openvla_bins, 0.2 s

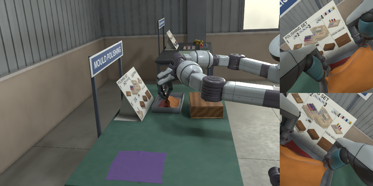R 180 -29 2092, 6 95 32, -99 2 14, 0, tips 19 50 154, 30 60 154, 5 60 154. L 173 24 1915, 5 95 32, 99 0 -15, 0, tips 20 -45 151, 31 -55 152, 6 -57 153. Base. Camera 733, -6 -95 -31

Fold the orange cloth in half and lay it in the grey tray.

131 125 127 128 130 129 0 128 128 128 128 128 128 128 128 128 128 128 128 128 131 129 0 128 128 128 128 128 128 128 128 128 128 128 128
